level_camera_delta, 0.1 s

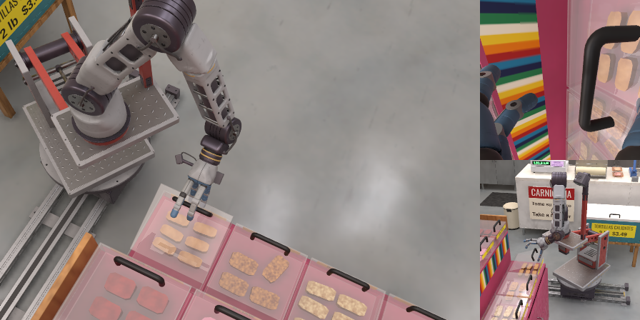R -26 1246 466, -34 56 -76, 22 83 51, 126, tips 19 -73 147, 18 95 135, -18 95 135, -18 -35 145. Base. Camera 2153, 8 89 45, 100 -9 0

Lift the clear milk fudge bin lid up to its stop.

R495454488482500508500t500499500i500499501m500499501r500489501 B500500500
